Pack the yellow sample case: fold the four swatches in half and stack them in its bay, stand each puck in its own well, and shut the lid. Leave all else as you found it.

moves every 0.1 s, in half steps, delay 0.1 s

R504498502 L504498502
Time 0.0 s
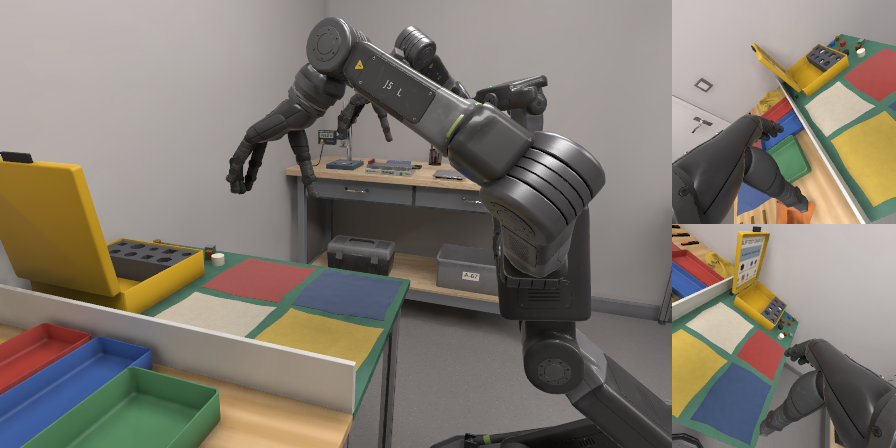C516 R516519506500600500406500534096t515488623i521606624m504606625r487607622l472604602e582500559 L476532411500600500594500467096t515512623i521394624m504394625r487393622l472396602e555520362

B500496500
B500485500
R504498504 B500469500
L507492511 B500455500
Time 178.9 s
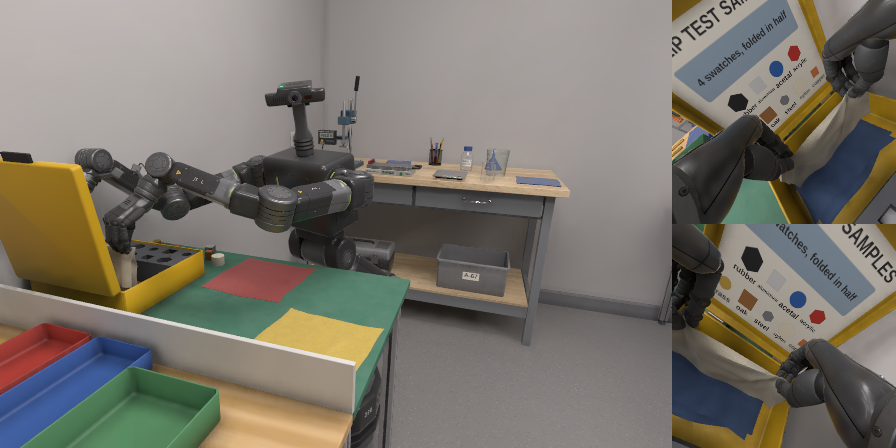C516 R327590512499600496468496406000t516545622i520559625m504558625r488553621l472555609e363584596 L365590499486599506560504580000t515461625i520449626m504450625r487453622l473451609e463564503

hold
hold
hold
hold
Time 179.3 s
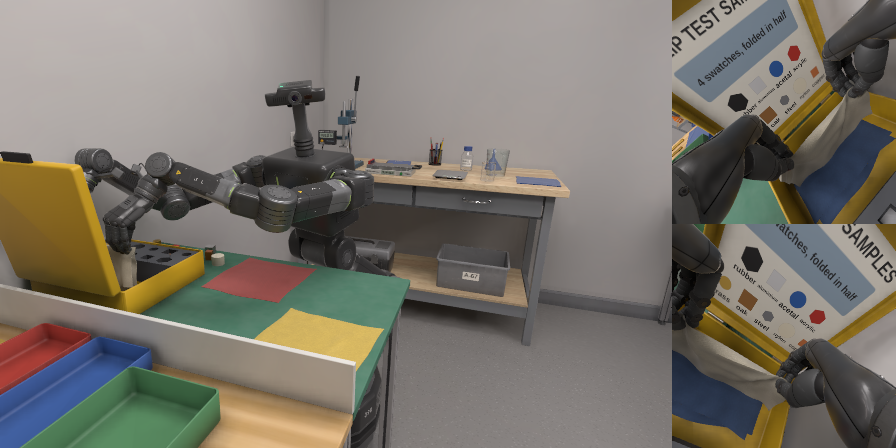C516 R327590512499600496468496406000t516545622i520559625m504558625r488553621l472555609e363584596 L365590499486599506560504580000t515461625i520449626m504450625r487453622l473451609e463564503

hold
hold
hold
hold
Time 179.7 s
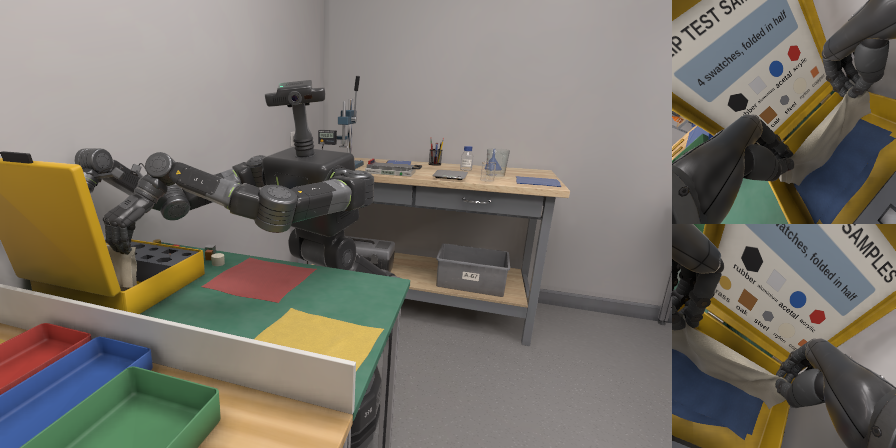C516 R327590512499600496468496406000t516545622i520559625m504558625r488553621l472555609e363584596 L365590499486599506560503580000t515461625i520449626m504450625r487453622l473451609e463564503

hold
hold
hold
hold
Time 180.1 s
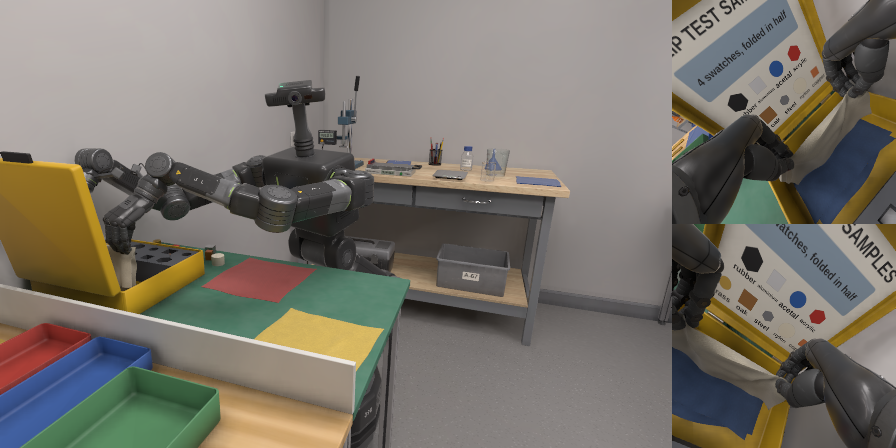C516 R327590512499600496468496406000t516545622i520559625m504558625r488553621l472555609e363584596 L365590499486599506560503580000t515461625i520449626m504450625r487453622l473451609e463564503

hold
hold
hold
hold
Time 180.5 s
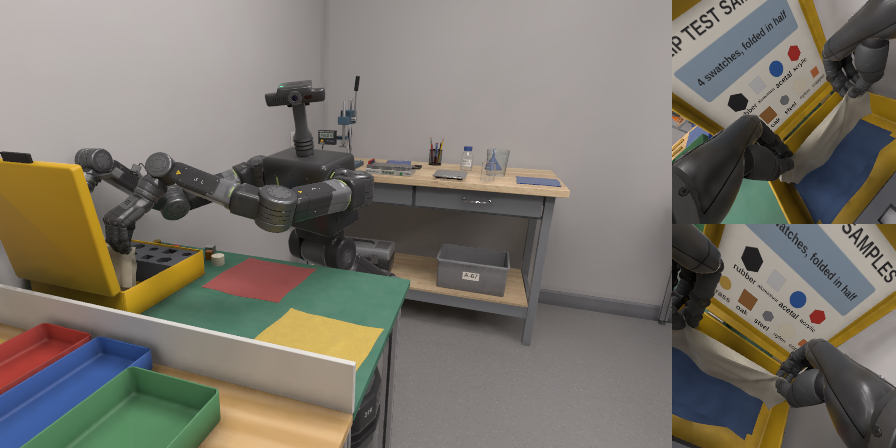C516 R327590512499600496468496406000t516545622i520559625m504558625r488553621l472555609e363584596 L365590499486599506560504580000t515461625i520449626m504450625r487453622l473451609e463564503

hold
hold
R502490500 L504490500
R502482500 L504484500
R504476500 L504476500
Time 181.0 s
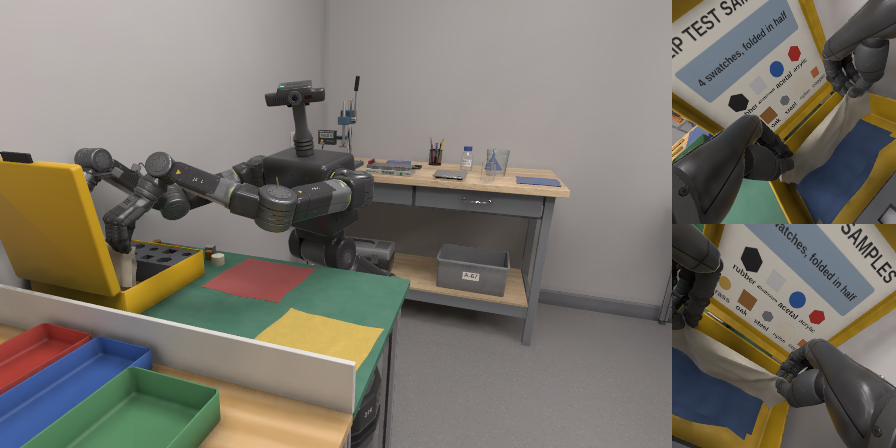C516 R327589512499600496467496406000t516545622i520559625m504558625r488553621l472555609e362583596 L365588499486599506560504580000t515461625i520449626m504450625r487453622l473451609e463563503

R504476500 L504476500
R504474500 L504474500
R504474500 L504474498
R504476500 L504476498
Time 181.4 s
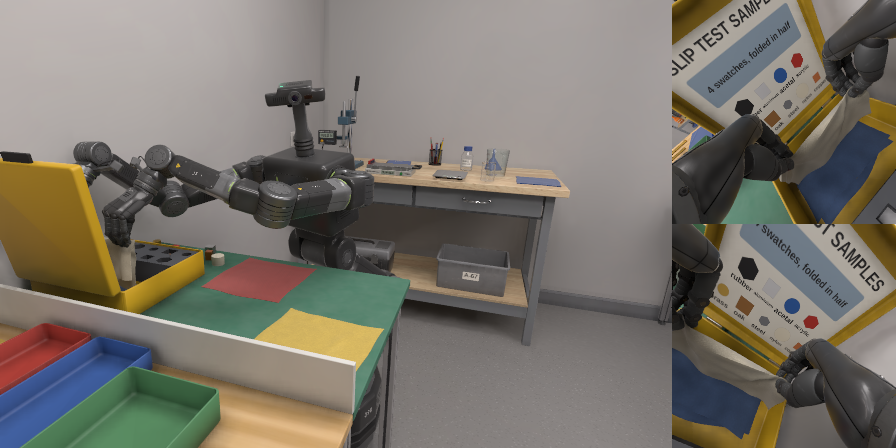C516 R327584512499600496467496406000t516545622i520559625m504558625r488553621l472555609e362580595 L365584499487599506560504580000t515461625i520449626m504450625r487453622l473451609e462561504

R502480502 L504480500
R502486500
L502492500
R504498500
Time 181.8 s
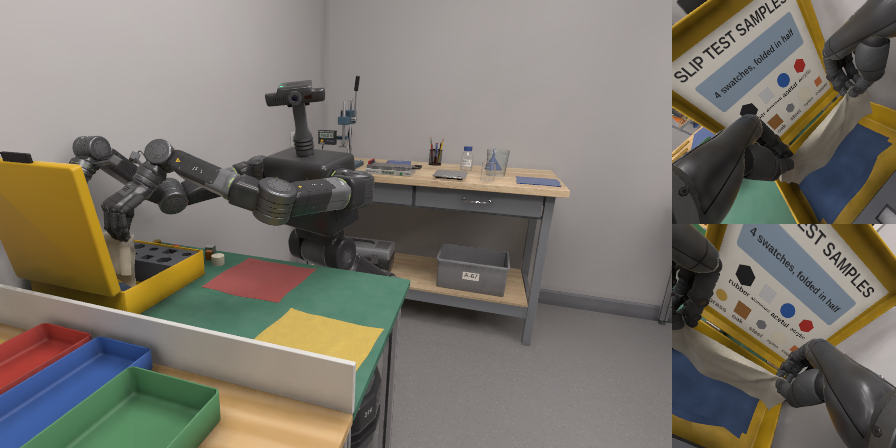C516 R327582512499600496467496406000t516545622i520559625m504558625r488553621l472555609e362578594 L365582499487599506560503580000t515461625i520449626m504450625r487453622l473451609e462560504

hold
L504498500
hold
hold
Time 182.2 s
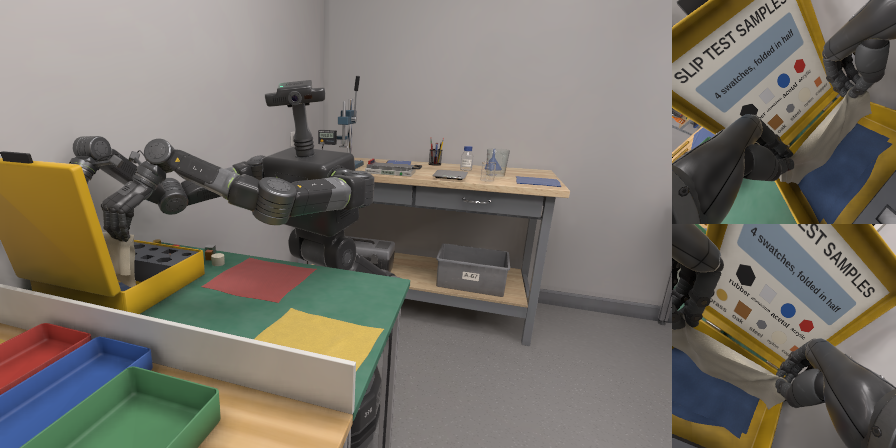C516 R327582512499600496468496406000t516545622i520559625m504558625r488553621l472555609e362579594 L365581499486599506560504580000t515461625i520449626m504450625r487453622l473451609e462559504

hold
hold
R499498492 L501500490
R496502481498500502500 L496502479498498502500
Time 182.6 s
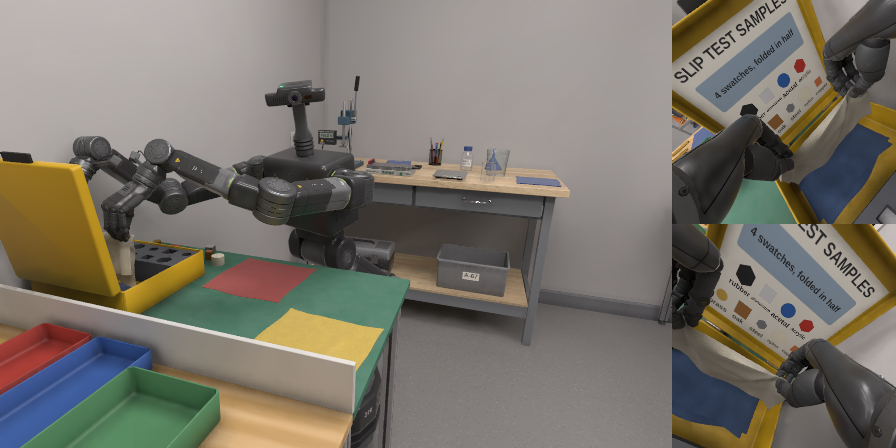C516 R327582512499600496467496406000t516545622i520559625m504558625r488553621l472555609e362578594 L365582498487599506560504580000t515461625i520449626m504450625r487453622l473451609e462560504

R496504476 L494504475
R494506475498500502500 L494506475498500502500
R493506475 L494508475498500502500
R494508475496500502500 L494510477496500502500
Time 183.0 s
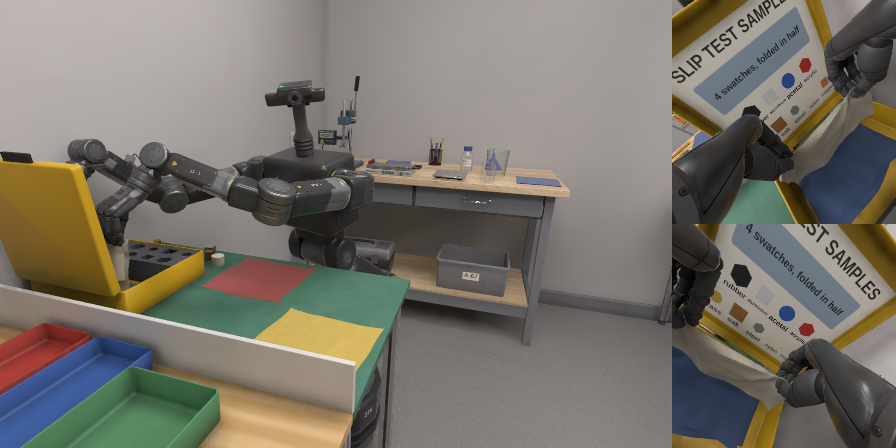C516 R325583506498600495468494406000t516545622i520559625m504558625r488553621l472555609e364576591 L363583493486599504560505580000t515461625i520449626m504450625r487453622l473451609e462560505

R496512478 L496512479
R496514479 L496514481
R498514484 L497516486500500502500
R499516488 L501518492
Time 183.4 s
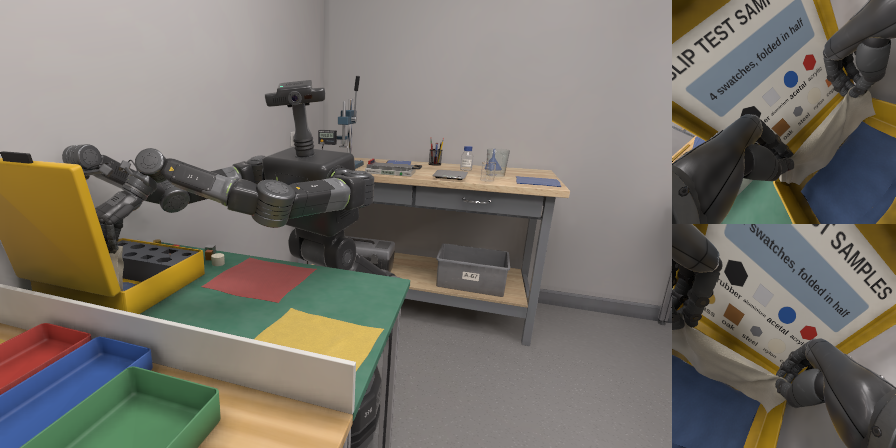C516 R323587502498600493468493406000t516545622i520559625m504558625r488553621l472555609e366575588 L362587489485599503560506580000t515461625i520449626m504450625r487453622l473451609e461562505

R501520494 L504520496
R502524498 L504522502500500500500
R504528502 L505528507502500498500
R502530502 L505532511504500496500
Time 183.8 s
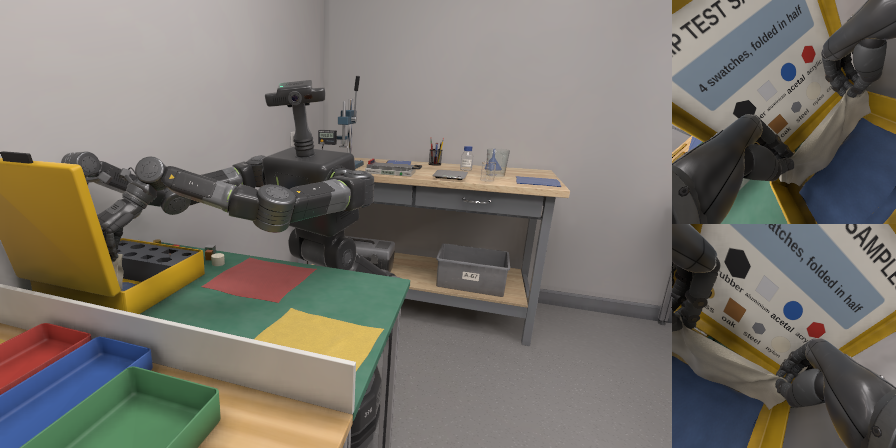C516 R323593501498600493468493406000t516545622i520559625m504558625r488553621l472555609e366578588 L362593489486599504560505580000t515461625i520449626m504450625r487453622l473451609e462565505

R502532502502500500500 L507532513504500496500
R504530502504500498500 L507528515504502496500
R507526509506500499500 L510528517504502496500e502510498
R509524515506500499500 L510524517504500496500
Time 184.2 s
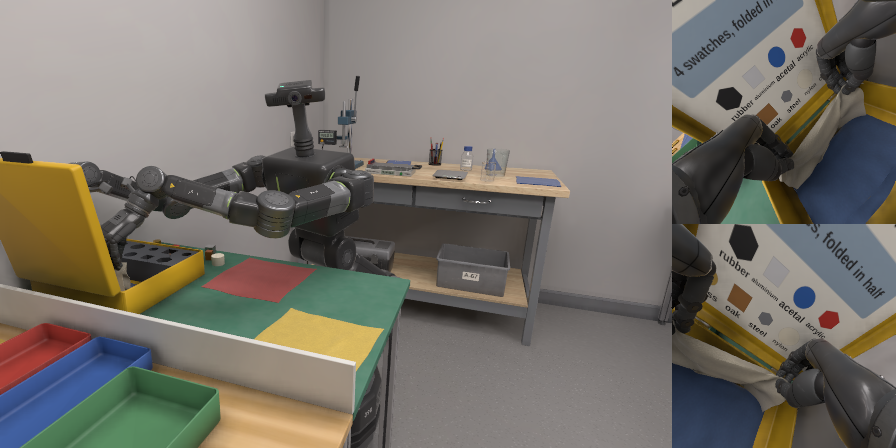C516 R323599502499600496468496405000t516545622i520559625m504558625r488553621l472555609e366582589 L363599492488599507560502580000t515461625i520449626m504450625r487453622l473451609e462568504

R510524523506502499500 L510522519506500497500
R511524527508502497500 L510522521506500497500
R513522529508500497500 L510524523506502497500
R513520529508498497500e492514519 L512522523504502496500
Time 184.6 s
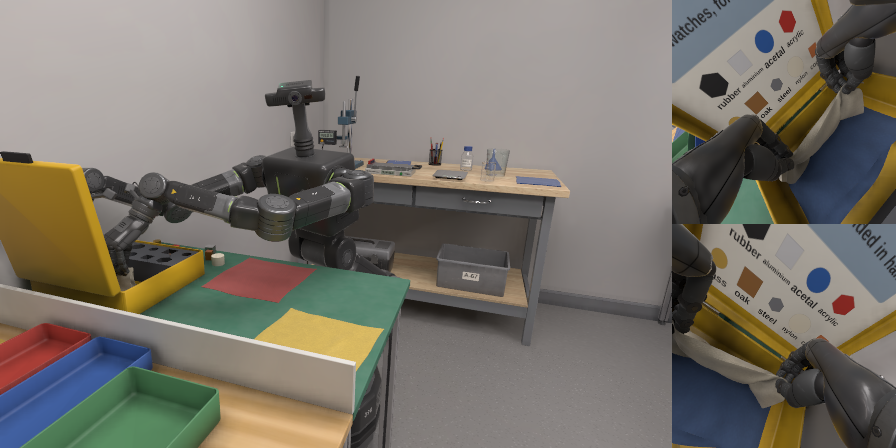C516 R325604507501600501467501406000t516545622i520559625m504558625r488553621l472555609e366586592 L364604496491599511561497580000t515461625i520449626m504450625r487453622l473451609e463571504

R513520529508500497500 L512520521506502497500
R511520527508500497500 L510520521507500495500
R512522523508500497500 L508522521507500495500
R510522521508500497500 L508522521504502496500
